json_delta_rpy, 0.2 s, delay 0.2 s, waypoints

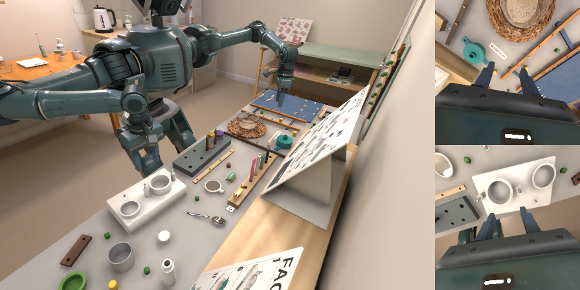R 278 -328 148, -1 0 -100, -12 -99 0, 52. L 442 323 163, 1 -1 -100, -50 86 -1, 54. Base. Camera 741 -650 605, -44 68 -59, 82 57 4

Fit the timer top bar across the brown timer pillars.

{"right": {"position": {"x": -3.2, "y": -48.8, "z": 0.0}, "rotation": {"roll": -0.5, "pitch": 0.0, "yaw": -11.0}}, "left": {"position": {"x": 0.6, "y": 0.2, "z": 0.4}, "rotation": {"roll": -0.4, "pitch": 0.0, "yaw": 0.1}}, "base": {"forward": 0.0, "left": 0.2, "turn_left": 0.0}}
